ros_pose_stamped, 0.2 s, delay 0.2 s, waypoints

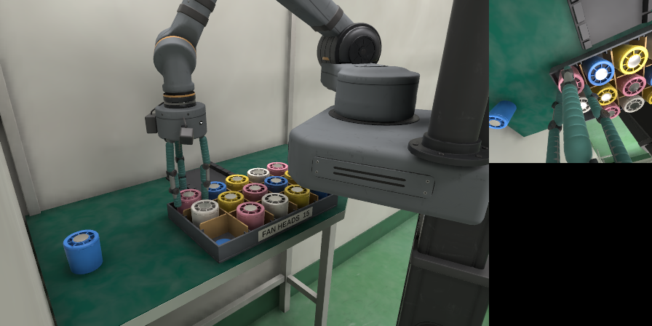R 405 122 65, 0 -1 -100, -2 -100 1, 56. Base. Camera -38 618 389, 48 -80 -36, -86 -51 -1
pose: {position: {x: 0.4045, y: 0.1221, z: 0.0651}, orientation: {x: 1.000, y: -0.012, z: -0.002, w: 0.004}}
gripper: {position: 0.0559}
base: {forward: 0.0000, left: 0.0000, turn_left: 0.000}

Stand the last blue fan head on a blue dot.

pose: {position: {x: 0.4043, y: 0.1224, z: 0.0645}, orientation: {x: 1.000, y: -0.012, z: -0.004, w: 0.002}}
gripper: {position: 0.0653}
base: {forward: -0.0001, left: -0.0003, turn_left: 0.000}
